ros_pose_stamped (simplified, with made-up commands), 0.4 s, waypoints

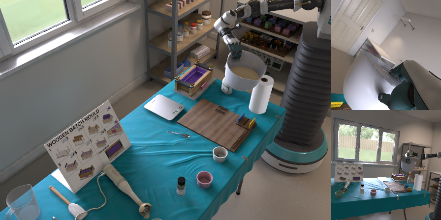R 491 -517 392, 42 33 -85, 66 53 53, 4, tips 15 37 125, 20 60 125, 4 52 126, -13 60 122, -27 82 108. Base. Camera 2140 -371 1434, -70 -25 -67, -33 94 0
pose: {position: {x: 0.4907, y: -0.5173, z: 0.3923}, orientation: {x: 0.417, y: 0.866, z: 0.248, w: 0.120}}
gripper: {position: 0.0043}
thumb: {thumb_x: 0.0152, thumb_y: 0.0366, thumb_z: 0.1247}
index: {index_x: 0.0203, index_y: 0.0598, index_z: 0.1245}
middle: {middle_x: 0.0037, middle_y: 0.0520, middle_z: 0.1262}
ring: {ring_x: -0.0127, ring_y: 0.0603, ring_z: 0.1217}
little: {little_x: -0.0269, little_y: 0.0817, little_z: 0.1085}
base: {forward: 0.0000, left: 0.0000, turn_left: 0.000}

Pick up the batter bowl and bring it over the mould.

pose: {position: {x: 0.4913, y: -0.5173, z: 0.3969}, orientation: {x: 0.414, y: 0.861, z: 0.264, w: 0.130}}
gripper: {position: 0.0000}
thumb: {thumb_x: 0.0201, thumb_y: 0.0792, thumb_z: 0.0998}
index: {index_x: 0.0199, index_y: 0.0473, index_z: 0.1207}
middle: {middle_x: 0.0041, middle_y: 0.0487, middle_z: 0.1242}
ring: {ring_x: -0.0125, ring_y: 0.0575, ring_z: 0.1206}
little: {little_x: -0.0273, little_y: 0.0801, little_z: 0.1087}
base: {forward: -0.0416, left: -0.0493, turn_left: 0.025}
